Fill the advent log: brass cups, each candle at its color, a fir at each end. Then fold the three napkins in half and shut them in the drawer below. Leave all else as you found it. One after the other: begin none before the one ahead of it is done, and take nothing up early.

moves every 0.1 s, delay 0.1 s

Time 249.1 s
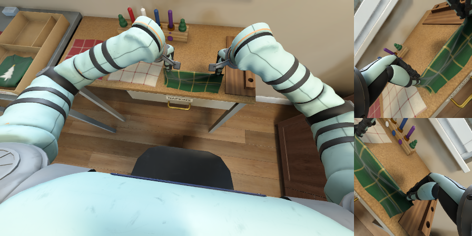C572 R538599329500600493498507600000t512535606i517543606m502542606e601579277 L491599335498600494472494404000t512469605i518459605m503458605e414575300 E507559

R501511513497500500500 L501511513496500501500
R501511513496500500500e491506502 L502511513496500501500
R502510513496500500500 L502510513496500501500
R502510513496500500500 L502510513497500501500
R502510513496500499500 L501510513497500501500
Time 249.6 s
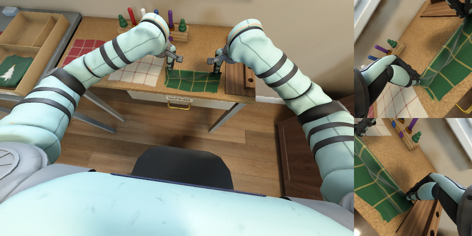C572 R539607337500599485498515599000t512535606i517543606m502542606e597582278 L492607342496599486472485405000t512469605i518459605m503458605e418576301 E507559

R501510513496500500500 L501510513496500501500
R501510513496500500500 L502510513496500501500
R502510513496500500500 L502510513496500501500
R502510513496500500500 L501510513496500502500
R502509513496500500500 L502509513496500502500
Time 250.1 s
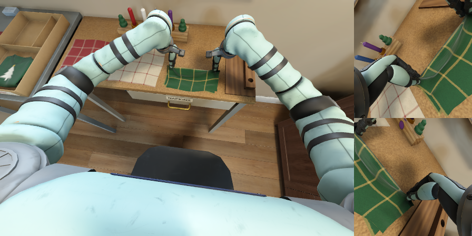C572 R539613345500597477498523597000t512535606i517543606m502542606e593581281 L493613350494597478472477407000t512469605i518459605m503458605e424577302 E507559

R502509514496500500500 L502508514496500501500
R502508514496500500500 L502508513496500501500
R501506512496500500500 L501507512497500501500
R501505509497500500500 L501505510497500501500
R501503507498500500500 L501503508498500501500
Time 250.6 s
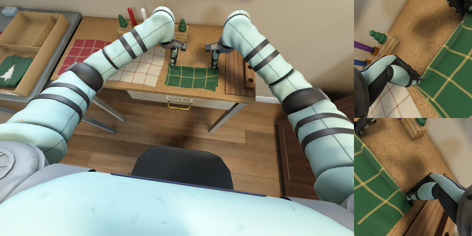C572 R540619352500595468498532595000t512535606i517543606m502542606e586580285 L494619358491595469473468409000t512469605i518459605m503458605e431576304 E507559

R501501504 L501501504499500501500
R501500502499500499500 L500500502
hold
hold
R500498499501500500500
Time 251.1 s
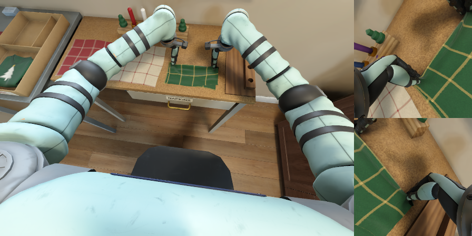C572 R541620354501594466498534594000t512535606i517543606m502542606e584578287 L494620360490594468473466410000t512469605i518459605m503458605e434575305 E507559

hold
Rt502515495 Lt502486496
Rt501508497i500495498m501500498 Lt501492497i499501499m501498500
R500498499t501495499i501507500m501510500 Lt501503499i500491501m500490501
Rt501487499i501514501m500515500 Lt501510499i500485500m500489500
Rt501485498i500516499m501514499 Lt501511500i500482501m500488500
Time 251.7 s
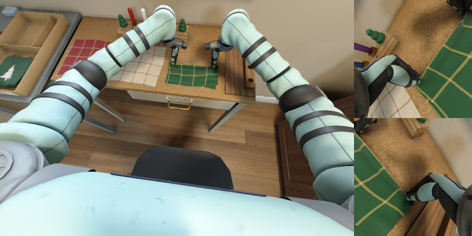C572 R541620354501594466498534594000t512534606i517544606m503544605e584579286 L494620360490594468473466410000t512470605i518459605m503455605e434575305 E507559

Rt500487499m501510500 Lt500510500i500485500m500490500
Rt500493500 Lt500505500i500492499
Rt500498500m500502500 L500498499i500494499m500497500
Li500495499
hold
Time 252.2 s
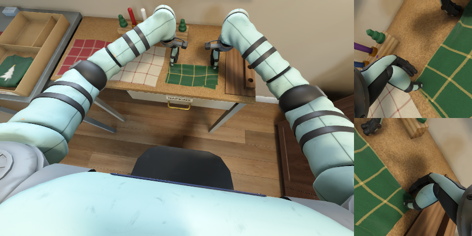C572 R541620355501594466498534594026t513519604i517558605m504559605e584579287 L494620360490594468473466410026t513480605i518442605m503441605e434575306 E507559

hold
R500498499 L500498499
R500497499i501502501 L500497499t500499500i500498501
hold
R500496499i500500501 L499497499i500501501
Ri500499500 L499496499i500502500
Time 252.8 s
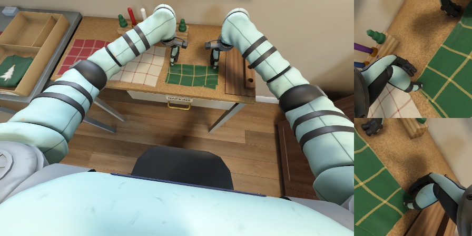C572 R541619355501594466498534594026t513520604i518560605m504558605e584578287 L494619360490594468473466410028t513480605i518439605m503441605e434575306 E507559

hold
R500498498
hold
hold
R500495499501500500500 L500496498501500499500
R500493499503500500500 L500493498502500499500
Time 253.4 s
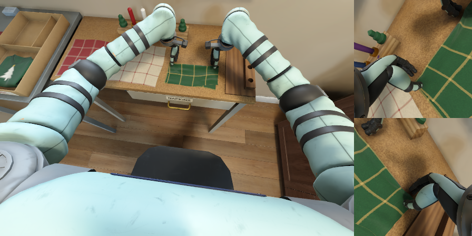C572 R541619354501594466498534594026t513520604i518559605m504558605e584578287 L494619360490594468473467410026t513480605i518441605m503441605e434575306 E507559

R499490498505500500500 L499490498504500499500
R500488497505500500500 L499488498506500498500
R500487498506500501500 L500487498506500498500
R500486498507500500500 L500486498506500498500
R500488498506500500500 L500487498506500498500
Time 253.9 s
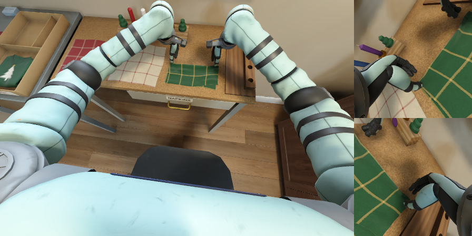C572 R541613354500597476498524597026t513520604i518559605m504558605e587578285 L494613360493597477472476407026t513480605i518441605m503441605e430575305 E507559

R499490498505500500500 L500490498505500499500
R500493499503500500500 L499493499503500499500
R500495499502500500500 L500495499502500499500
hold
hold
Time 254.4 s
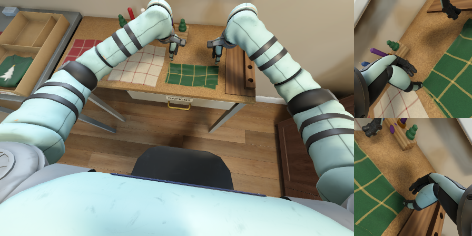C572 R541610354501599483498517599026t513520604i518559605m504558605e590579284 L494610360495599484472483406026t513480605i518441605m503441605e428574305 E507559

hold
B500503500
B500512500
B500524500
B500536500
B499546500
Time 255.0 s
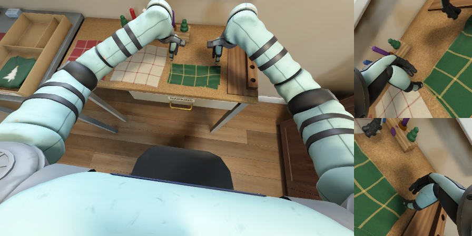C572 R540610354500599483498517599026t513520604i518559605m504558605e587579284 L493610360495599484472483406026t513480605i518441605m503441605e425575305 E507559

L496499499 B499553500
B500559500
B500562500
B499561500
B499559501
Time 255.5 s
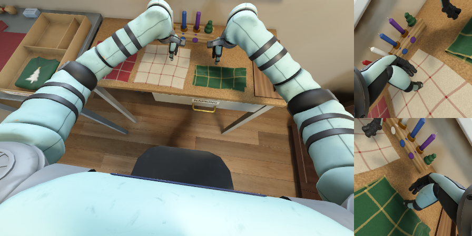C572 R540610354500599483498517599026t513520604i518559605m504558605e589579284 L494610360495599484472483406026t513480605i518441605m503441605e427575305 E507559

B500554501
B500546500
B500536500
B500525500
B500512500
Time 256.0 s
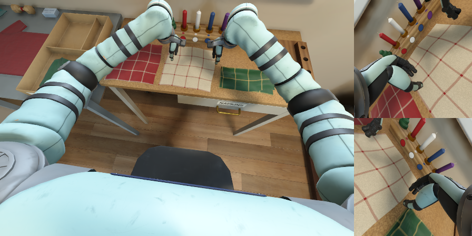C572 R541610354501599483498517598026t513520604i518559605m504558605e591578284 L495610360496599484472483406026t513480605i518441605m503441605e429574304 E507559

hold
hold
hold
hold
hold
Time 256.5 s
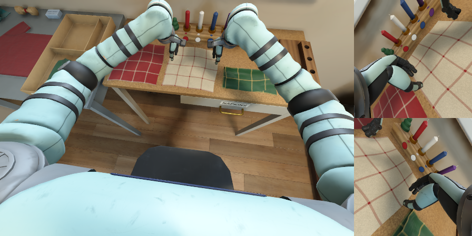C572 R540610354500599483498517599026t513520604i518559605m504558605e589579284 L494610360495599484472483406026t513480605i518441605m503441605e427575305 E507559

hold
hold
Rt500499500i500501500m500501500 Lt500501500m500499500
R500499498501501500500t500497500i500503500m500503500 L500499499501499500500t500503500i500498500m500497500
R499501497502502500500 L499501499502498500500
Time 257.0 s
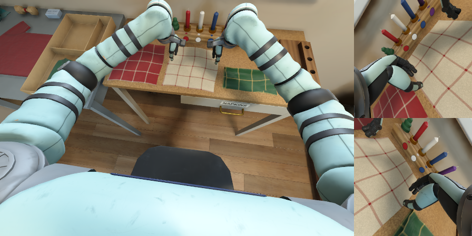C572 R541610354500599483498517599026t513520604i518559605m504559605e590579284 L494610360495599484472483406026t513480605i518441605m503441605e427575304 E507559

R499502497503504500500 L499503498503497499500i500498500
R499503496504505500500 L499503498504496499500
R498505495504505499500 L499504499505495499500
R498506495505506499500 L499505499505494499500
R499506495505507500500 L499505498505494499500
